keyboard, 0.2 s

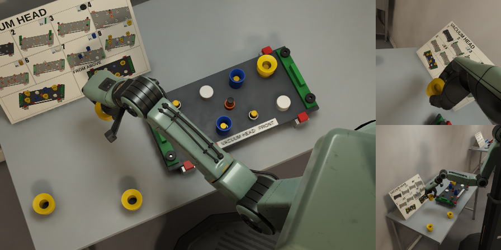R -199 1253 481, -1 100 0, -78 -1 63, 27, tips 20 24 148, 20 86 150, 8 53 76, -13 51 68. Base. Camera 2245, 1 94 33, 100 -1 0

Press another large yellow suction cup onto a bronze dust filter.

> d44 r2 w12 x15
